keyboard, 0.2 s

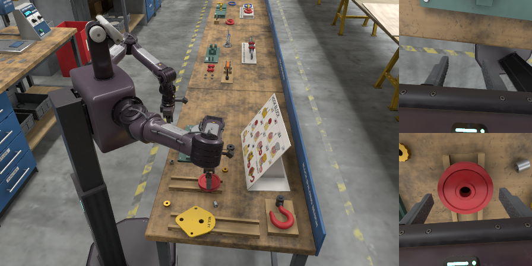R 35 994 1007, 0 100 1, -7 1 -100, 110. L -168 981 1402, 0 100 0, -9 0 -100, 55. Base. Camera 1920, -1 60 80, 100 1 0

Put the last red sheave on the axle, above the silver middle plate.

R> f7 k1
